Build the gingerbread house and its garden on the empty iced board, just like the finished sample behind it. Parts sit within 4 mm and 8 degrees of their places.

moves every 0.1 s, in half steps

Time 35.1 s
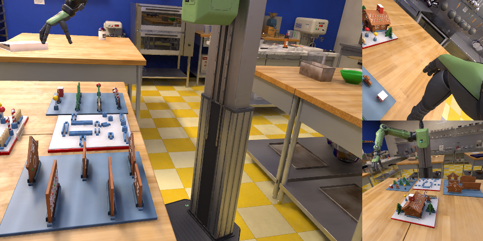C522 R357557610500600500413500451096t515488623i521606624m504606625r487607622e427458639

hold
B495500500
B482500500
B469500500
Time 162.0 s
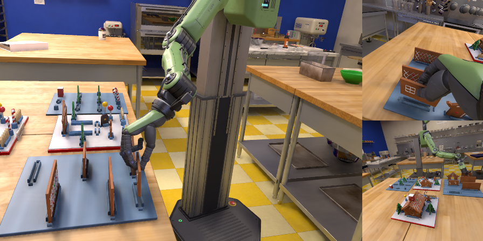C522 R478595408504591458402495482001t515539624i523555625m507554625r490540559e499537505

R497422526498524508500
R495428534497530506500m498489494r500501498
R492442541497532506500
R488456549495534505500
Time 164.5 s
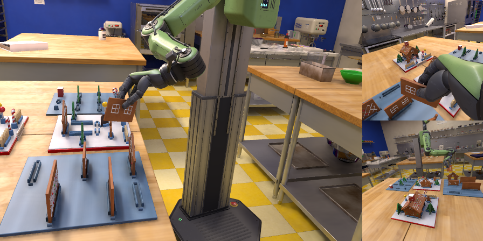C522 R459573454449574457427489568001t515539624i523555625m507554625r490543556e478533525

B500500436
R498500502 B500500434
B500500437
R502498500t500519492m499488494 B500500446
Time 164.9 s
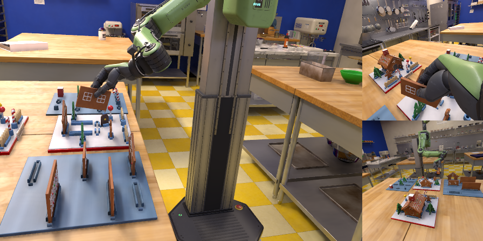C522 R434574477441574467441489580001t515539624i523555625m507554625r490543556e467533543

B500500459
B500500475
R502498498
R505498497
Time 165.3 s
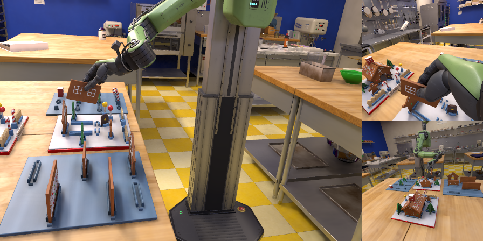C522 R425574489439574473449489585001t515539624i523555625m508554625r490543556e463533552

hold
hold
hold
hold
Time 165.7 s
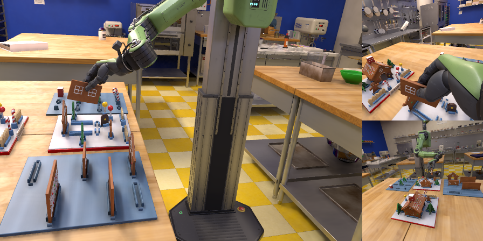C522 R426573489439574472448489585001t515539624i523555625m508554625r490543556e463533552

R498512500501504496500
R496526497504510493500
R493542496504516489500t500519493i499492497
R489552496507520485500
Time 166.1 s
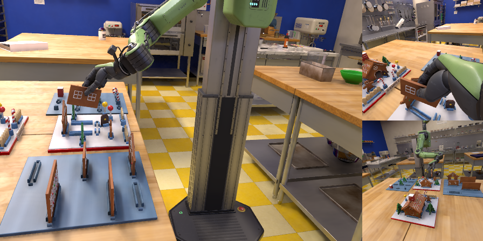C522 R425579488441578478454490588001t515539624i523555625m508554625r490543556e466535548

R489556496507522483500
R489554496507522483500
R490550498505520483500
R490546498505516485500
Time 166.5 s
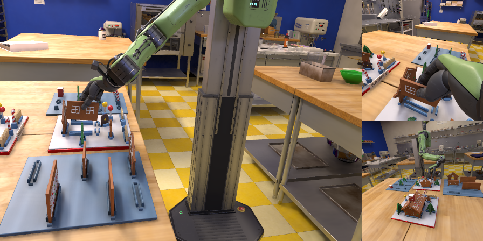C522 R422591488450586491467490594001t515539624i524555625m508554625r490543556e473538537

R492538498503512486500
R492528498502510490500
R492522500499506494500
R494518501499502496500
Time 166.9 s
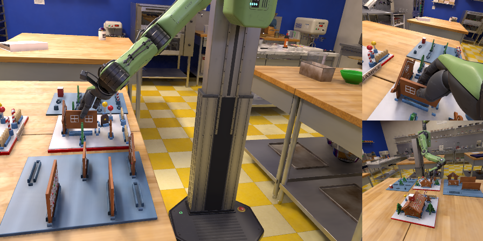C522 R421598488456590496474491596001t515539624i524555625m508554625r490543556e477537530

R496516499t501519492i499493497m497487493
R496518501498498498500
R496518499496498499500
R498516500m502491495
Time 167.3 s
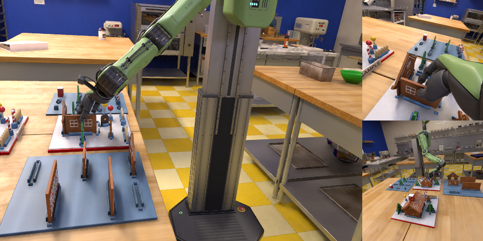C522 R420602488458590494473493596001t514538624i524555625m503553625r490543556e478537528

R500510500498500500500
hold
Rt501519493m499488494
hold
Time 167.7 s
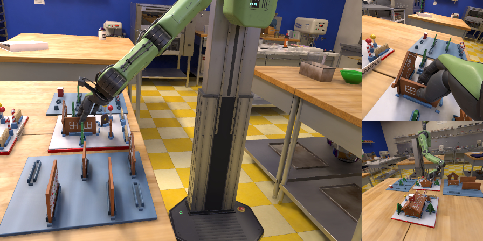C522 R420604488458590493473494596001t515539624i525555625m507554625r490543556e478538528

Rt500514495i498495498m499491495
Rt500505499i499498500m500497499
Rt500499500i500501500m501501500
Rt500498500i501502500m501502500
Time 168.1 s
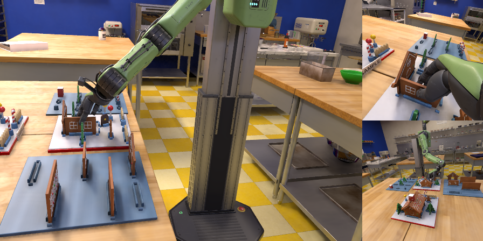C522 R420604488458590493473494596003t515537625i524556626m506554626r490543556e478538528

Rt500497499i501503499m501504499
Rt500496500i500504500m501504500
Rt500492500i500508500m500510500r500498504
Rt500494500i499507500m500508500r500499505
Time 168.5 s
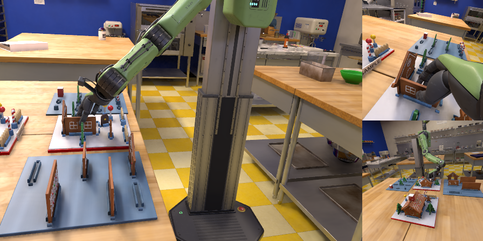C522 R420604488458590493473494596013t515532624i525561625m507560625r490542556e478538528

Rt500496500m499505500r500500507
Ri499502500r500499506
R500496500r500499505
R500484500502500500500
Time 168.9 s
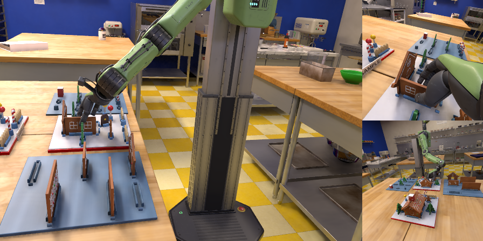C522 R420603488458590494473494596022t515528624i524565625m506565625r490541564e478538528

R500468498504500503500
R503458494506498503500
R504456491506492499500
R506462479505484495500
